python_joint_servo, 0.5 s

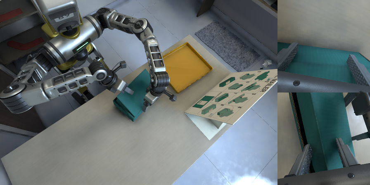R joints 128 29 -105 106 -75 59 -19, 458 -11 129, 40 35 -85, 90 2 43, 49. L joints 112 6 -113 46 -54 83 37, 581 41 65, 5 -17 -98, 0 -98 17, 100. Torso joints 236. Base. Camera 685 -224 854, -23 31 -92, 73 68 5
right.servo_j([2.239, 0.510, -1.837, 1.842, -1.304, 1.027, -0.339])
right.gripper.move(0.049)
left.servo_j([1.955, 0.101, -1.972, 0.810, -0.941, 1.445, 0.638])
left.gripper.move(0.100)
torso.move(0.236)
base.move(0.000, 0.000, 0.000)

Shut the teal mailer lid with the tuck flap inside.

right.servo_j([2.142, 0.463, -1.820, 1.679, -1.063, 1.161, -0.471])
right.gripper.move(0.071)
left.servo_j([1.957, 0.099, -1.973, 0.808, -0.940, 1.449, 0.642])
torso.move(0.235)
